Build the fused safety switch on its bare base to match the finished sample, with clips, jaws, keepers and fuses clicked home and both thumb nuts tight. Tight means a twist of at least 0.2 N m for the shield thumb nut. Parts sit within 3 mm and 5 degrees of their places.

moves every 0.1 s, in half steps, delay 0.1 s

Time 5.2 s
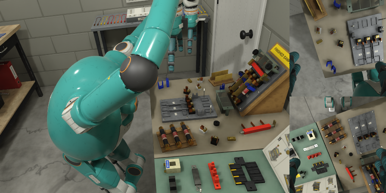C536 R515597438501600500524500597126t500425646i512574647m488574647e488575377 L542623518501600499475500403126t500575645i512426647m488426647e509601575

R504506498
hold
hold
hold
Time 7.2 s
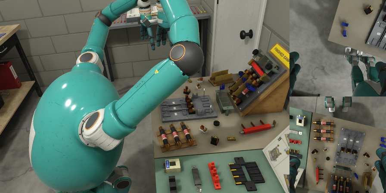C536 R510597455500600500469500595126t500425646i512574647m488574647e518575390 L490623538501600500530499405126t500575645i512426647m488426647e432600570

hold
hold
hold
hold
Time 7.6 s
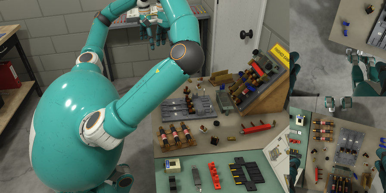C536 R510598456500600500469500595126t500425646i512574647m488574647e519575391 L490624539501600500530499405126t500575645i512426647m488426647e431600570

R504500491t500507500i500493500m500493500 L506502499500504500500t500492500i500508500m500508500
R508500481t500512500i500488500m500488500 L511506498500508500500t500488500i500512500m500512500
R513500472500502500500t500511500i500489500m500489500e496492468 L514508495500510500500t500489500i500511500m500511500
R516504467t500509499i500490499m500490499e492488457 L515508493500510500500t500491500i500511500m500511500
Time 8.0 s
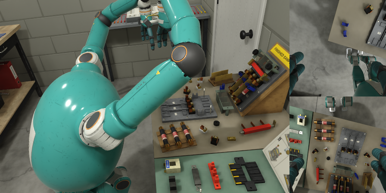C536 R511598453500600500469500595113t500434646i512564647m488564647e519576389 L491624538501600500527499404113t500566646i512436647m488436647e432600570

R519508457500502500500t500507500i500489500m500489500e499498450 L519512494500512500500t500493500i500511500m500511500
R522514446500502500500t500506500i500489500m500489500e501504441 L525518493500516500500t500494500i500511500m500511500
R526518440500502500500t500506500i500488500m500488500e496504433 L530522492500522500500t500494500i500511500m500511500
R526522437500502500500t500507500i500489500m500489500e497510433 L533526492500524500500t500494500i500511500m500511500
